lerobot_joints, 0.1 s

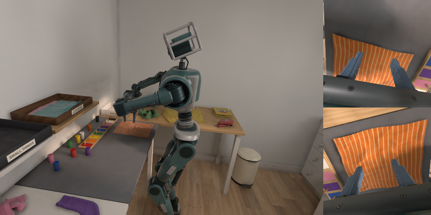R joints 68 63 -87 116 72 -79 -36, 387 -267 139, 1 0 -100, -100 0 -1, 59. L joints 69 3 -89 88 69 -89 -5, 383 -72 137, 0 0 -100, 100 0 0, 59. Torso joints 455. Base. Camera 27 1157 732, 9 -93 -35, -99 -12 6
{"right_j1.pos": 67.6, "right_j2.pos": 62.6, "right_j3.pos": -87.3, "right_j4.pos": 115.8, "right_j5.pos": 72.4, "right_j6.pos": -78.6, "right_j7.pos": -35.6, "right_grip.pos": 54, "left_j1.pos": 68.5, "left_j2.pos": 3.0, "left_j3.pos": -88.9, "left_j4.pos": 88.1, "left_j5.pos": 68.7, "left_j6.pos": -89.4, "left_j7.pos": -4.9, "left_grip.pos": 53, "t1.pos": 454.6, "forward.pos": 0.0, "left.pos": 0.0, "turn_left.pos": 0.0}

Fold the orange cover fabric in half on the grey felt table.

{"right_j1.pos": 67.6, "right_j2.pos": 62.6, "right_j3.pos": -87.3, "right_j4.pos": 115.8, "right_j5.pos": 72.4, "right_j6.pos": -78.7, "right_j7.pos": -35.5, "right_grip.pos": 54, "left_j1.pos": 68.5, "left_j2.pos": 3.1, "left_j3.pos": -88.8, "left_j4.pos": 88.3, "left_j5.pos": 68.7, "left_j6.pos": -89.4, "left_j7.pos": -4.9, "left_grip.pos": 53, "t1.pos": 454.6, "forward.pos": 0.0, "left.pos": -19.2, "turn_left.pos": 0.0}
